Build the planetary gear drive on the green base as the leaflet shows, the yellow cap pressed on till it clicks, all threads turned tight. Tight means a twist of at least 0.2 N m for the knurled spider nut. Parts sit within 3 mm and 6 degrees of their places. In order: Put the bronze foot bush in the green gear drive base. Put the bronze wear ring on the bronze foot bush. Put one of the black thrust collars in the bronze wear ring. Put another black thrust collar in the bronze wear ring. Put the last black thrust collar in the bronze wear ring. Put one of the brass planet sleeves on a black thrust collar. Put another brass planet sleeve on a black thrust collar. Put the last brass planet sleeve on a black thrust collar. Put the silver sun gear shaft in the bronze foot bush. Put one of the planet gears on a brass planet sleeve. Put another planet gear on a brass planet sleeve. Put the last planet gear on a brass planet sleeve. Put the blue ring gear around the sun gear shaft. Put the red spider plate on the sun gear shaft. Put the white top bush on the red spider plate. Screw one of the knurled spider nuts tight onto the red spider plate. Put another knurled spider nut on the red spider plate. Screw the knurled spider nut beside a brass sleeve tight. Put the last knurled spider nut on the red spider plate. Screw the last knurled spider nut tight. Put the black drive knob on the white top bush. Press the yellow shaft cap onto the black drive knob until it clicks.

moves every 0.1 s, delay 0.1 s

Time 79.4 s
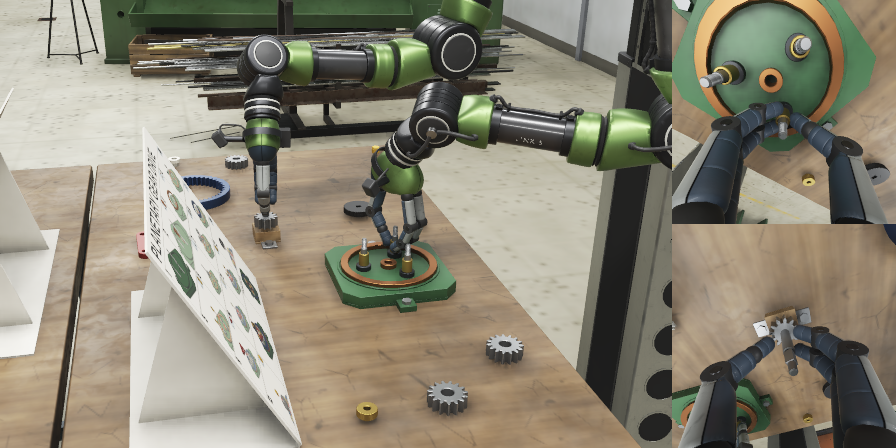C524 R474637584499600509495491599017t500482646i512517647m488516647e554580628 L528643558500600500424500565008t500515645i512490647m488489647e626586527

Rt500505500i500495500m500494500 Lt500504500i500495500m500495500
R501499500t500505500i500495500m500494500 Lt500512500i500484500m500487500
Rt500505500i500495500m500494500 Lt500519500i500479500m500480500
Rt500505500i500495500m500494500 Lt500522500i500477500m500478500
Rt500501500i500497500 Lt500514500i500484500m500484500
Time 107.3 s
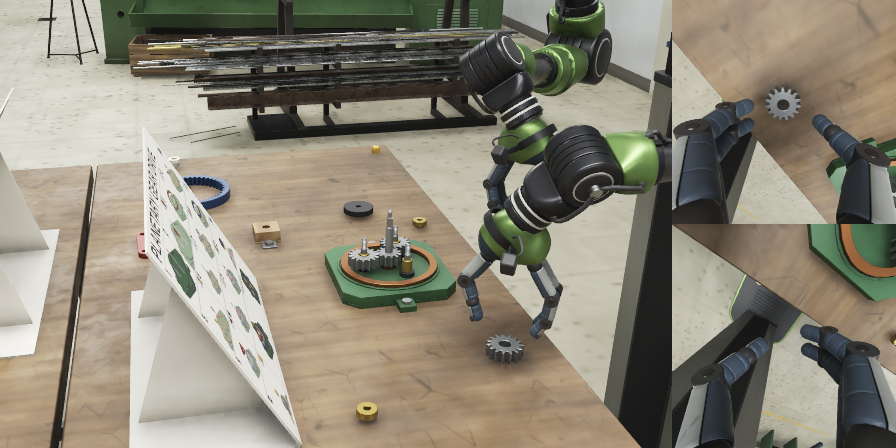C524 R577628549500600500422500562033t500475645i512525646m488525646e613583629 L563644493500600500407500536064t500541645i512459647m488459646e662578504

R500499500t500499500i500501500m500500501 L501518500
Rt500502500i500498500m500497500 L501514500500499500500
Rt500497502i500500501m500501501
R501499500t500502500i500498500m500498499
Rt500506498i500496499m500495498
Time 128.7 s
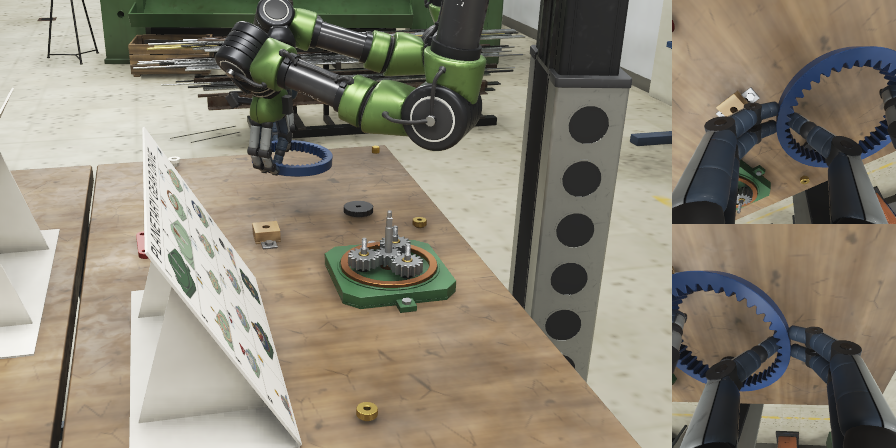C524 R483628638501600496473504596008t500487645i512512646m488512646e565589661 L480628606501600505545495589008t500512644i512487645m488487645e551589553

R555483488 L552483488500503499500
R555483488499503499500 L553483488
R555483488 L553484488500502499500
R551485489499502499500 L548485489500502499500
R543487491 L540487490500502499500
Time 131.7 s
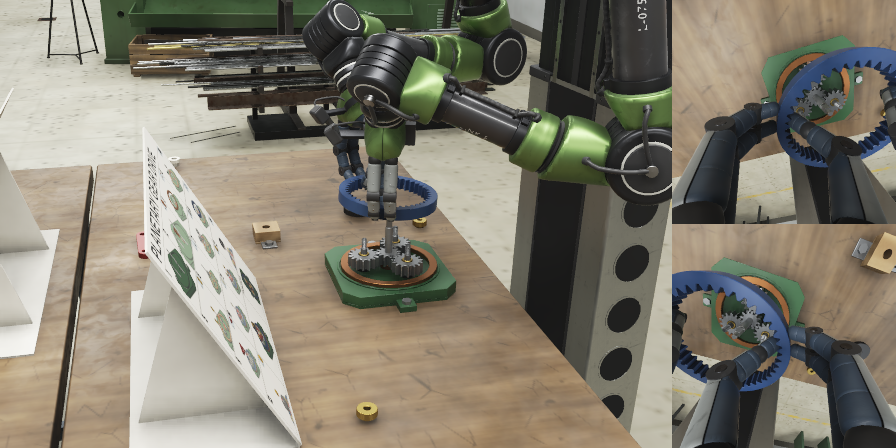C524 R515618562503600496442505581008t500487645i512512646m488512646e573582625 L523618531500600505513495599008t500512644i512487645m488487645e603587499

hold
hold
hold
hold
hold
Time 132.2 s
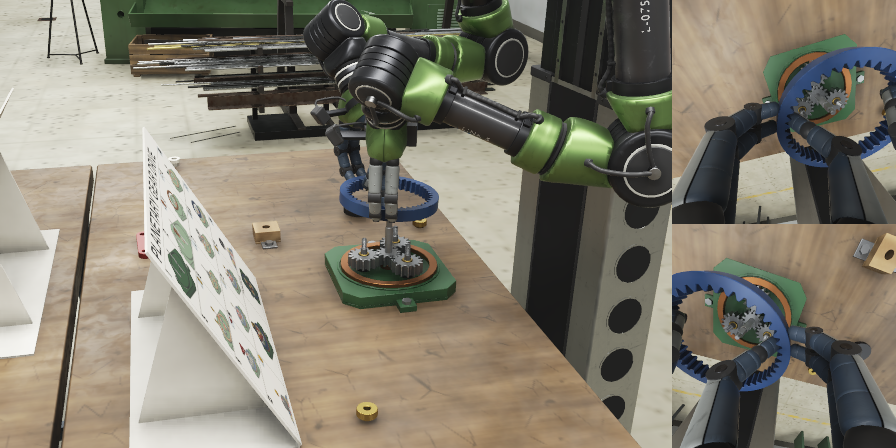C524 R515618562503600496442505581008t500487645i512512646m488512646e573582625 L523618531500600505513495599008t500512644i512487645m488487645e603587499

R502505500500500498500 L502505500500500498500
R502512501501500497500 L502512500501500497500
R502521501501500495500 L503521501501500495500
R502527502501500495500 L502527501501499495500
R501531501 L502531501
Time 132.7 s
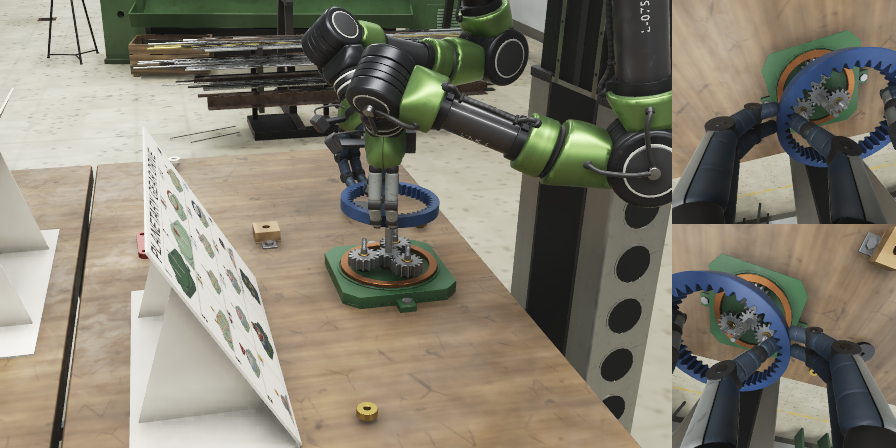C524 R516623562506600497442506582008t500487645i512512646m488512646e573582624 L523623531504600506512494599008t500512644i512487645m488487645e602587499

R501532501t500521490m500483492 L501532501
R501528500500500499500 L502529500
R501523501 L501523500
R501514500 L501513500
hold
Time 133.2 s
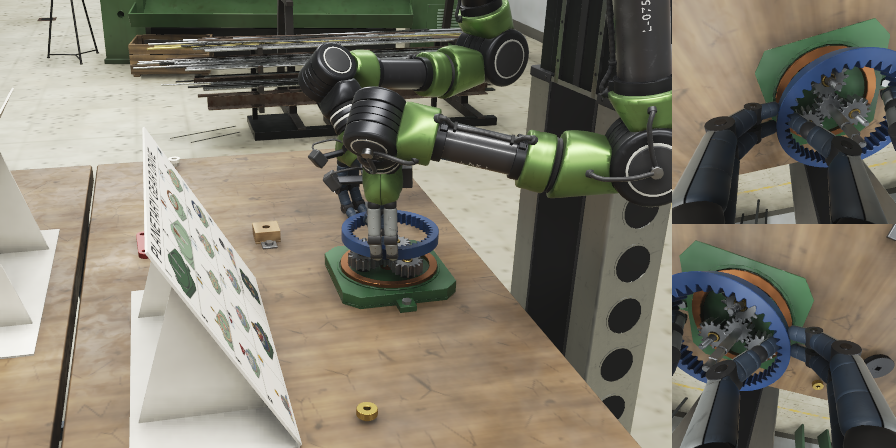C524 R516636562509600498442507581008t500487645i512512646m488512646e573582624 L524636531506600506512493599008t500512644i512487645m488487646e603587499

L501501500
hold
hold
hold
R501500501 L501500500
R501502501 L501502501
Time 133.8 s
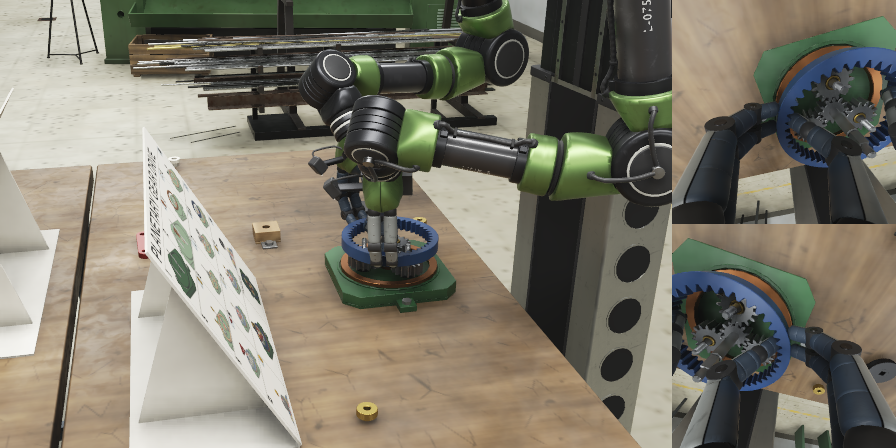C524 R516637562509600498442507581008t500487645i512512646m488512646e573582624 L524637531506600506512493599008t500512644i512487645m488487646e604587499

R501506501 L501506501
R500508501500499500500 L501508501
R499506499500497500500 L502506500500497500500
R498503498500495500500 L504503500500495499500
R500500499500498500500 L502501500500498499500
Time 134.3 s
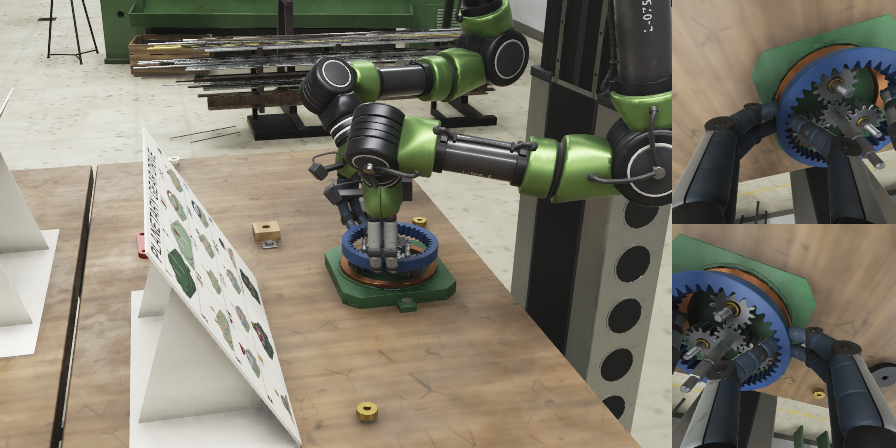C524 R516640562509600498441507580008t500487645i512512646m488512646e573582624 L524640532506600506510493599008t500512644i512487645m488487646e605586498

R502500501500503500500 L499500500500502500500
R504500503500507499500 L497500500501506500500t500482491m500516493
R504500503500507499500 L497499501501507500500
R502500501500503500500 L499500501500503500500
R500500500500498500500 L502500500500498500500
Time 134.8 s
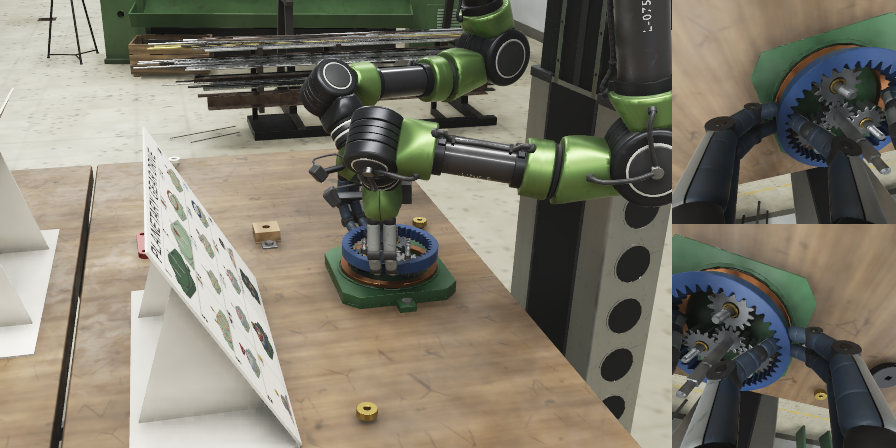C524 R516640563509600498445507583008t500487645i512512646m488512646e574582625 L523641532507600506514493599008t500512645i512487645m488487645e602587499

R499501499 L503502500
R499502499 L502503499
R500502500
hold
hold
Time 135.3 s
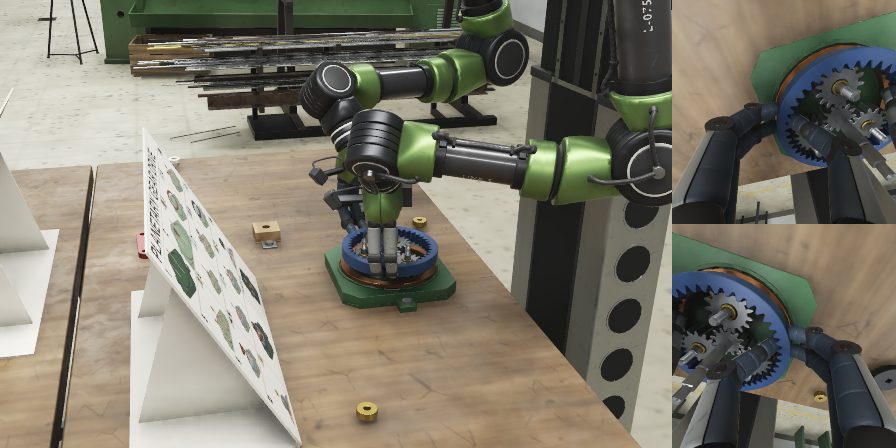C524 R516642562509600498442507581008t500487645i512512646m488512646e573582624 L524642532506600507512493599008t500512645i512487645m488487645e604587499

hold
R501501500 L501501500
R501504500 L501503500
R501506500 L501505500
R500505500 L501505500
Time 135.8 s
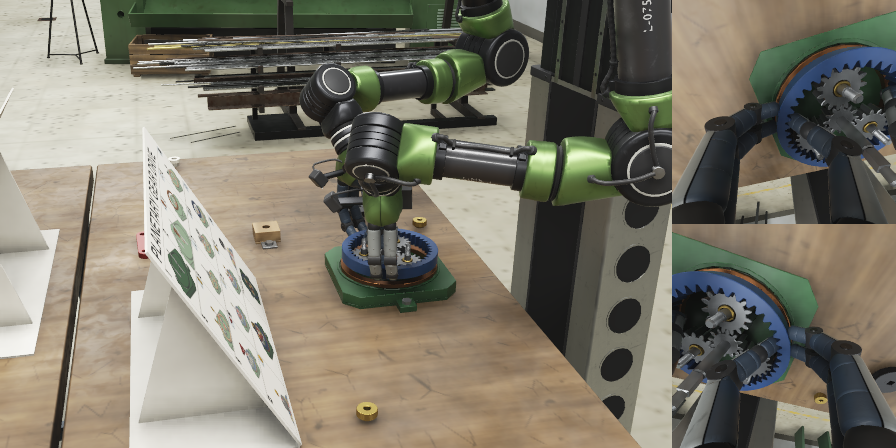C524 R516643562509600498442507581008t500487645i512512646m488512646e573582624 L524643532506600506512493599008t500512645i512487645m488487645e604587499

R500503500 L501504500
hold
hold
hold
R501500500t500516493i500489496m500487494 L501500500t500486494i500512496m500512495
Rt500505498i500496499m500495498 Lt500495498i500504499m500504499
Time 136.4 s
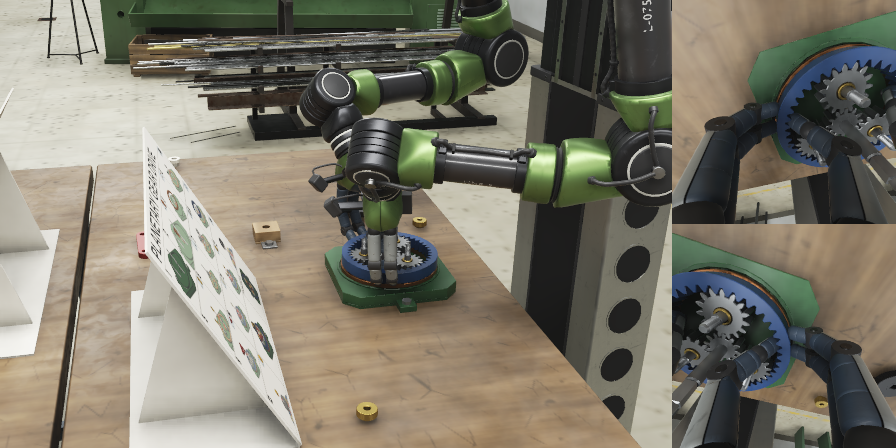C524 R516644562509600498442507581008t500487645i512512646m488512646e573582624 L524645532506600506512493599008t500512645i512487645m488487645e604587499

Rt500499500i500501500m500501500 Lt500501500i500499500m500499500
Rt500498500i500502500m500502500 Lt500502500i500498500m500498500
Rt500497500i500503500m500503500 Lt500503500i500497500m500497500
Rt500496500i500504500m500504500 Lt500504500i500496500m500496500
Rt500492500i500508500m500508500 Lt500506500i500495500m500495500
hold
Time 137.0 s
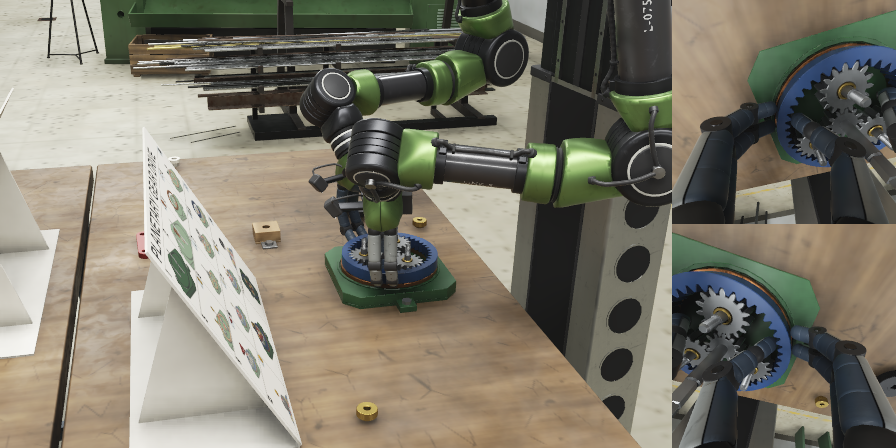C524 R516644562509600498443507582020t500481645i512518646m488518646e573582624 L524645532506600507512493599019t500518645i512482646m488482646e604587499

Li500498501
Rt500498500 Lm500499501
R500498501 L500498500
R499488501 L500489499500499500500
R495478501500501500500 L499480494500497500500
R481471503500505501500 L497478477499491501500
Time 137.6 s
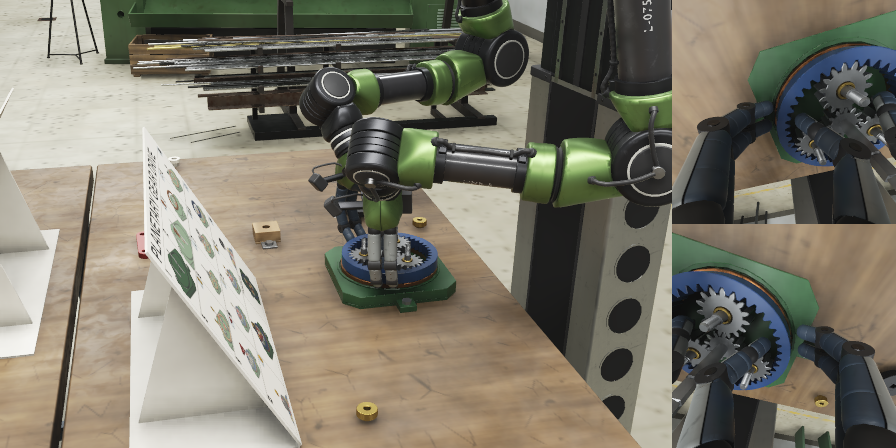C524 R516642563509600498443507582029t500476645i512523646m488523646e573582624 L524643531506600507511493599024t500521645i512480647m488480647e604586499

R464472505501510501500 L495483458499485501500
R447483508501515501500 L493492443498480501500
R437494510501518502500 L491498436498477501500
R431502511501519502500 L490502433497475501500
R429505511502520502500 L490503432497475501500
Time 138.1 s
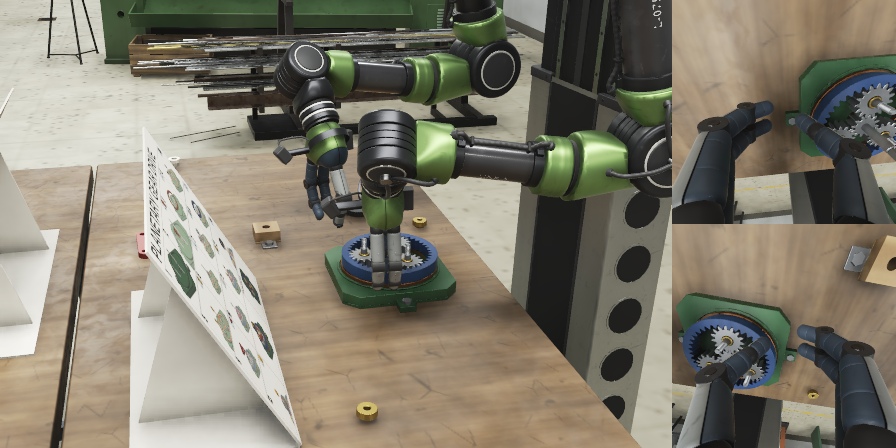C524 R497634565507600497458506591029t500476645i512523646m488523646e564586612 L522638511503600507486494599024t500521645i512480647m488480647e606586507

R429505511502520502500 L491503432496475501500
R429505511502520503500 L491503432496475501500
R430505511502520503500 L491503432496475501500
R430505511502520503500 L491503432497475500500
R430505511502519503500 L491503433497476500500
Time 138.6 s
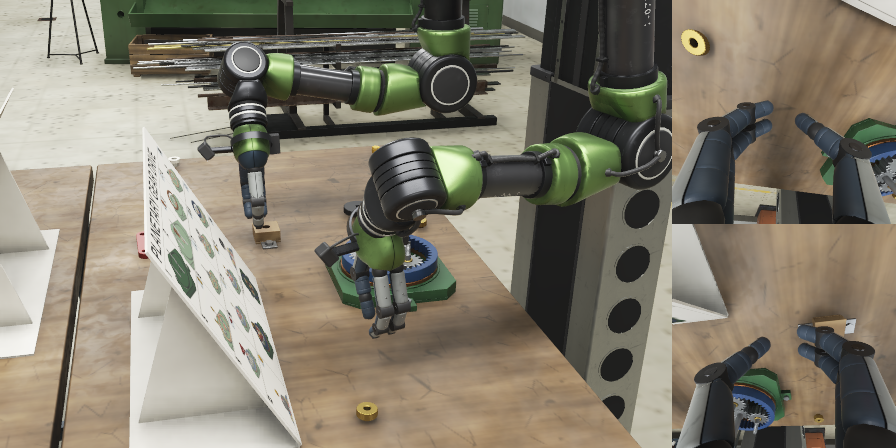C524 R466637568504600497487503599029t500476645i512523646m488523646e543589605 L518639482500600504451497587024t500521645i512480647m488480647e597587512

R430505511502519503500 L492503436496477500500
R431505511502519502500 L494502447496481500500
R434504510502519502500 L495501460497485500500
R445503509501516502500 L497500477498491500500
R459502507501512502500
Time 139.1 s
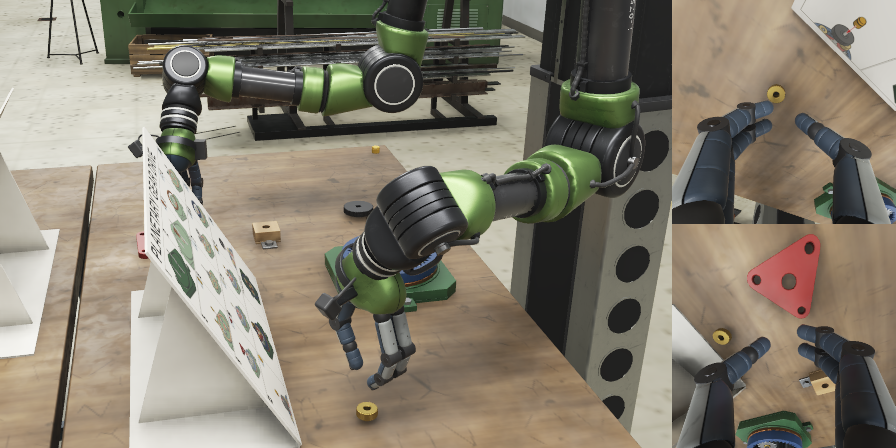C524 R435639572502600499515500599029t500476645i512523646m488523646e521586602 L516640459500600501428499569024t500521645i512480647m488480647e588589508

R477501504501507502500
hold
hold
hold
hold
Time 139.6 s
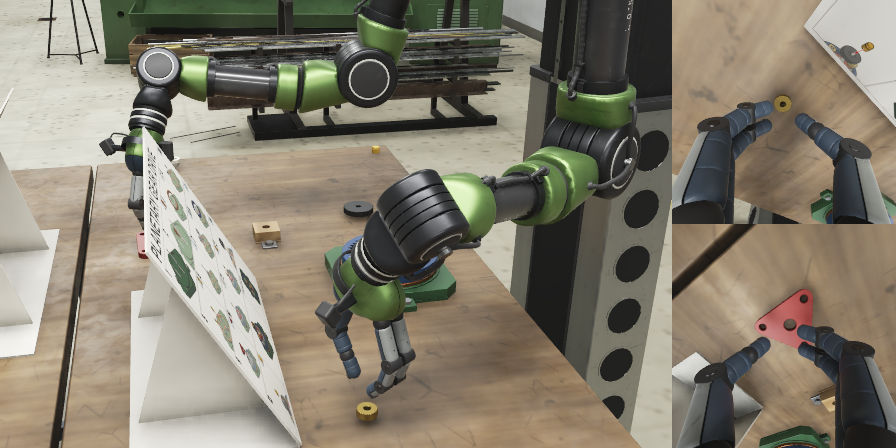C524 R427640573500600500524500597029t500476645i512523646m488523646e517585602 L515640457500600500427500568024t500521645i512480647m488480647e588589508

L501500500
hold
Rt500496500i500505500m500504500 Lt500505501i500495500m500496500
R501500500t500487500i500513500m500513500 L501499500t500508501i500492500m500492500
R501502500t500480500i500521500m500520500 Lt500507500
R501504500t500475500i500525500m500525500
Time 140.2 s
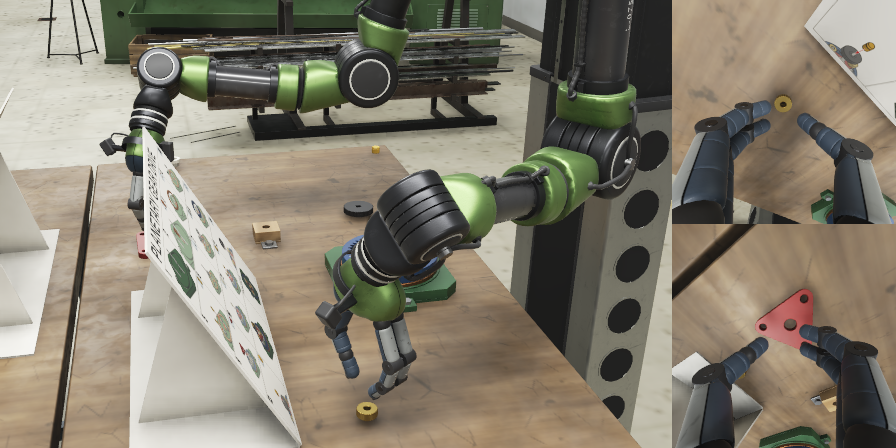C524 R427640573500600500524500597045t500468646i512530646m488530647e517585602 L515640457500600500427500568035t500527646i512475647m488475647e588589508

R500505500t500476500i500524500m500524500 L501499500
R500506500
R500508501 L501498500
R500509501
R500509501
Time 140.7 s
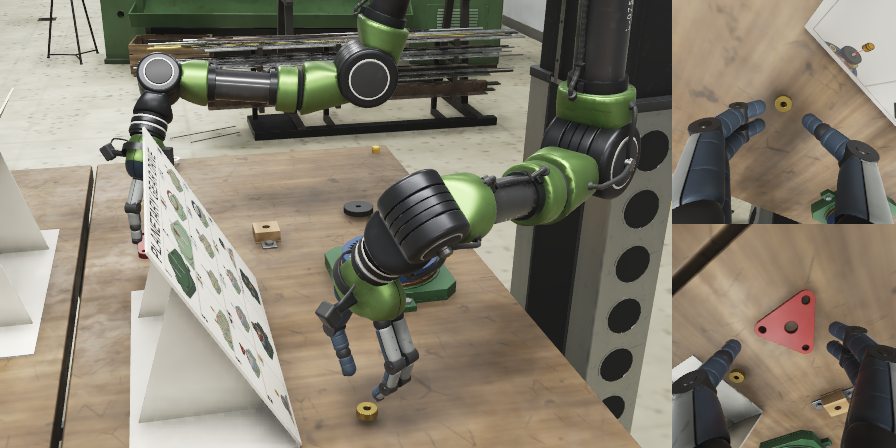C524 R427643573500600500524500597099t500441646i512557647m488557647e517585601 L515640457500600500427500568040t500529645i512472647m488472647e588589508

R500509500
R500509500 L501499501
R500512500
R500515500 L501498501
R501515500
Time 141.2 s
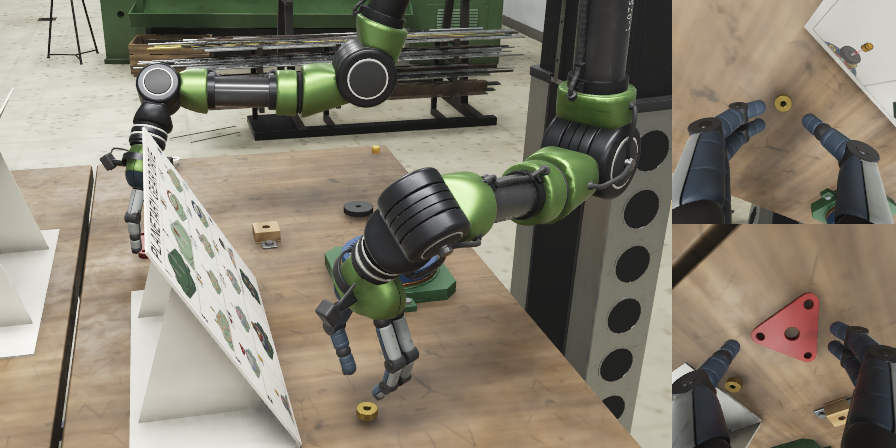C524 R426648573500600500524500597099t500441646i512558647m488557647e516585601 L515640457500600500427500568040t500529645i512472647m488472647e588589508

R501513500
hold
hold
hold
R501501501499500500500t500503500i500496500m500496500
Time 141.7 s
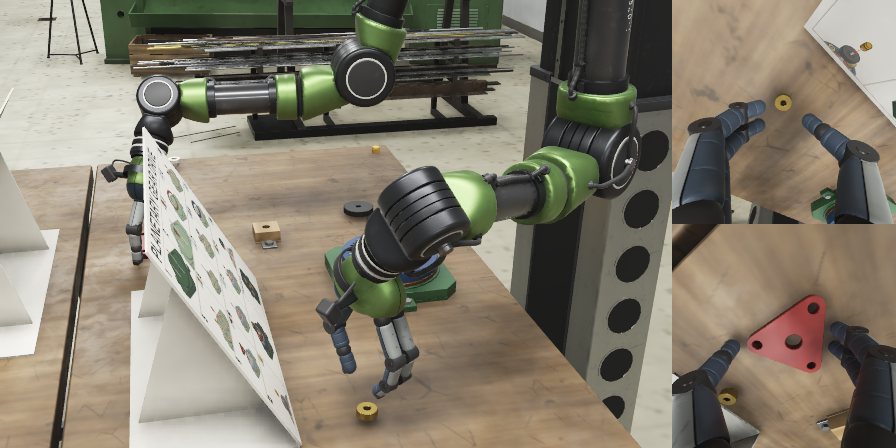C524 R426652573500600501524499597100t500441646i512558647m488558647e516585601 L516639457500600500427500568040t500529645i512472647m488472647e588589508

Rt500504500i500495500m500495500
Rt500504500i500495500
Rt500504500i500494500m500494500
Rt500505500i500494501m500494501
Ri500494501m500494501
Rt500505500i500494501m500494501
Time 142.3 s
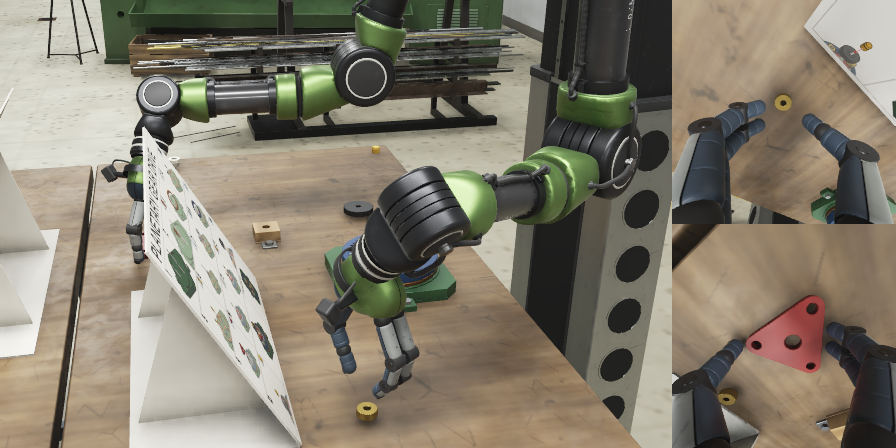C524 R426652573500600500524500597090t500447646i512553646m488554646e515585601 L515639457500600500427500568040t500529645i512472647m488472647e588589508

Rt500505500
Rt500505500i500495500m500495500
Rt500499500i500495500m500495500
Ri500495500m500495500
Ri500500501m500495500
Rm500494500
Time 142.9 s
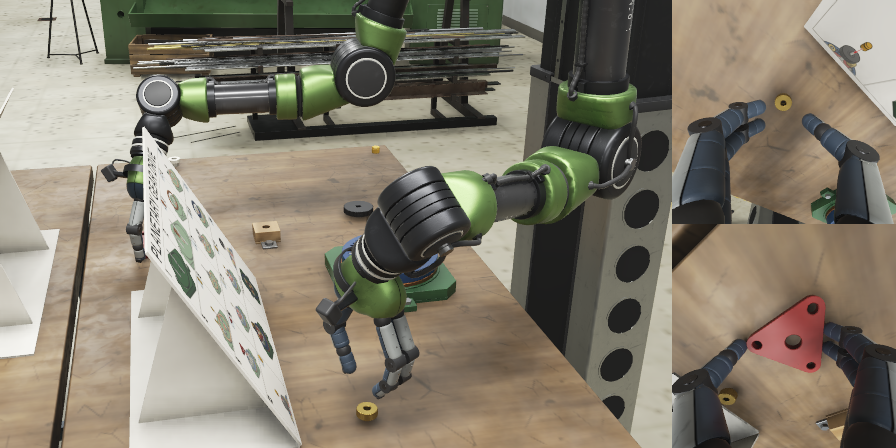C524 R426652573500600500524500597084t500449645i512550646m488550646e515585601 L515639457500600500427500568040t500529645i512472647m488472647e588589508

Rm500499500
Rt500506500i500495500m500497500
Rt500512500i500490500m500493500
R501500500t500515500i500487500m500489500
R502491500m500488500
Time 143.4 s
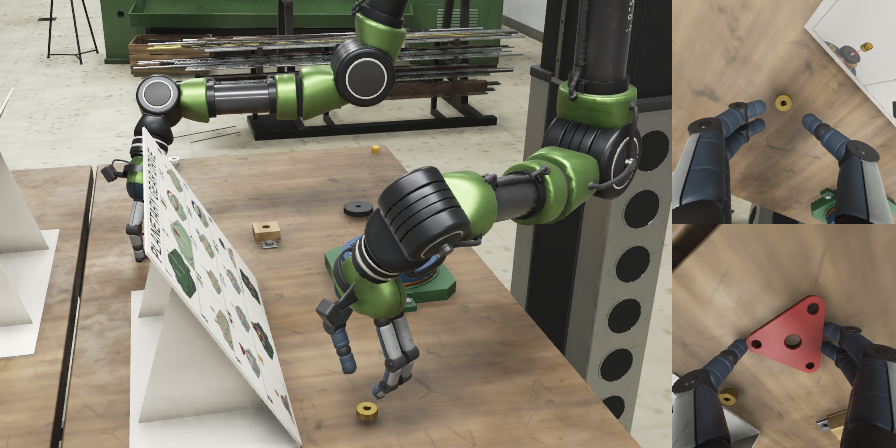C524 R426652573500600500524500597080t500451645i512549646m488548646e515585601 L515639457500600500427500568040t500529645i512472647m488472647e588589508

R506481499499498500500t500514499i500487500m500486500
R520471494500494500500
R537468490500490500500
R552470485500486500500
R559474483500484500500
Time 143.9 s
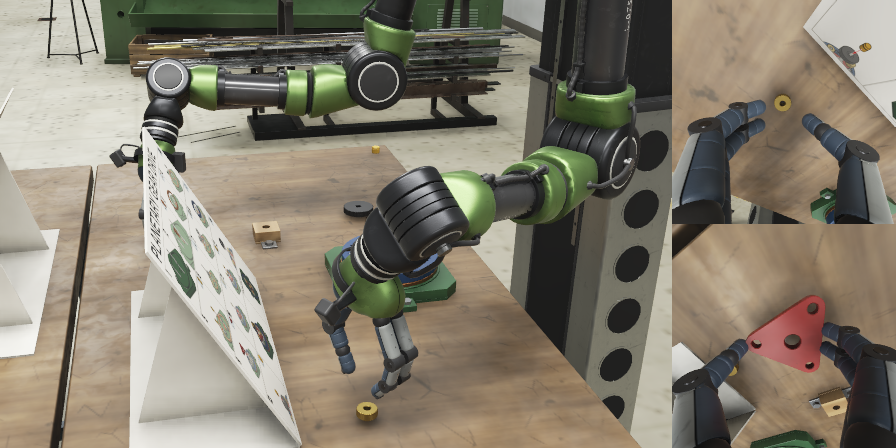C524 R436642570499600500514500599079t500451645i512548647m488547647e524587602 L515639457500600500427500568040t500529645i512472647m488472647e588589508

R563477482500482499500
R563479482500482499500
R563480482500482499500
R564480482500482499500
R564479482500482499500
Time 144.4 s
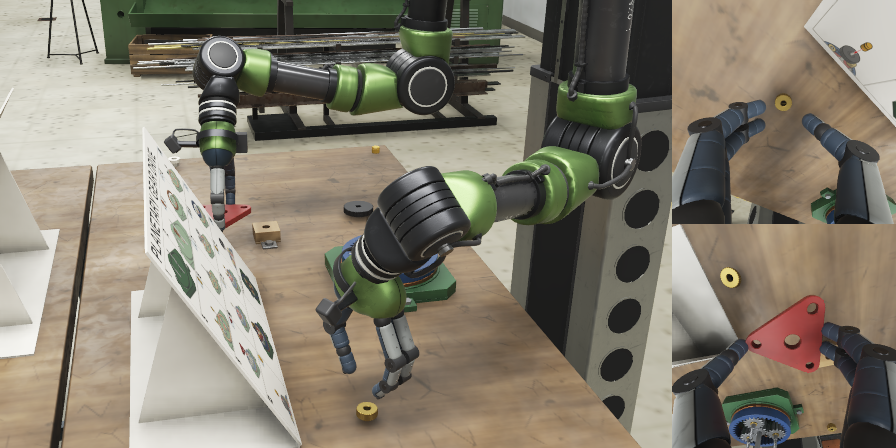C524 R463632563499600500488500599079t500451645i512548647m488547647e543589605 L515639457500600500427500568040t500529645i512472647m488472647e588589508

R564479482500482499500
R564479482500482499500
R564479482499482499500
R564479482499482499500
R564480482500482499500
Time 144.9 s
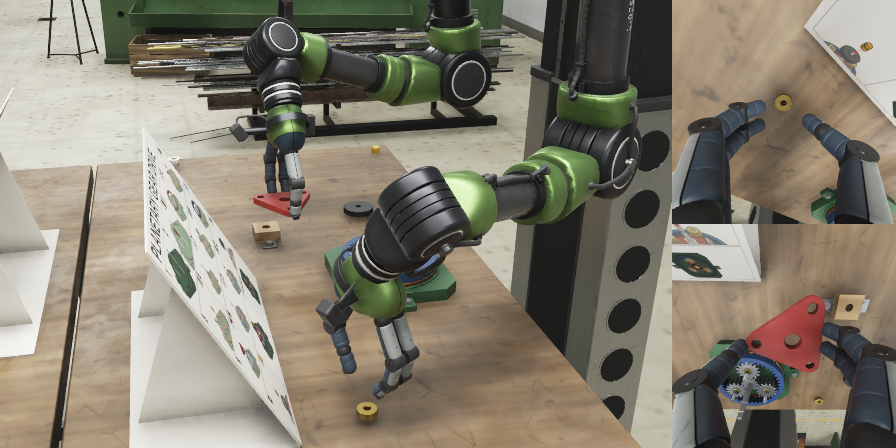C524 R491623556499600500462500592079t500451645i512548647m488547647e558588613 L515639457500600500427500568040t500529645i512472647m488472647e588589508

R564483482500482499500
R565487482500482499500
R564495482499482499500
R561501483499483499500
R551506486499486499500
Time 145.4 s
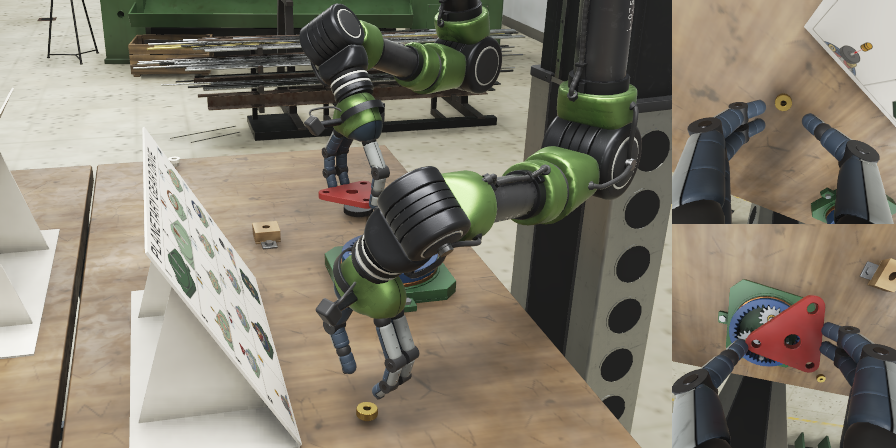C524 R518619549499600500439499579079t500451645i512548647m488547647e562585626 L516639457500600500427500568040t500529645i512472647m488472647e588589508

R538507489499489499500
R522506494
hold
R504501499500499500500
hold
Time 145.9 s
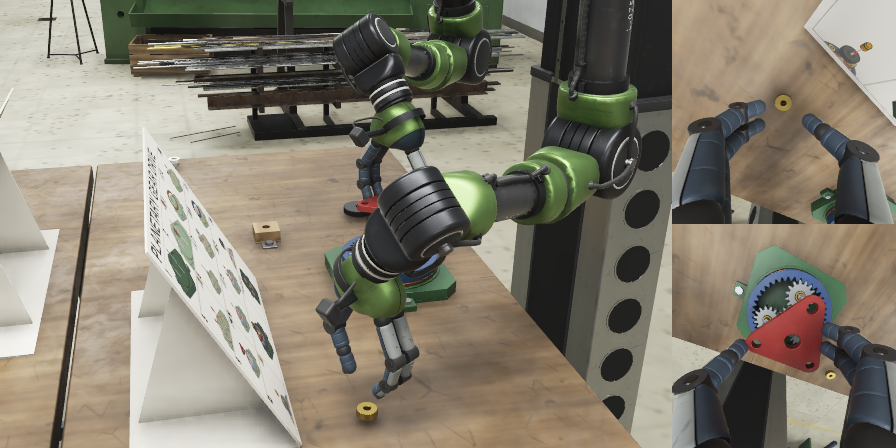C524 R528621547500600500431500573079t500451645i512548647m488547647e559584632 L515639457500600500427500568040t500529645i512472647m488472647e588589508

R501500500500500500500
hold
hold
R500501501500498500500
R500506501500497500500
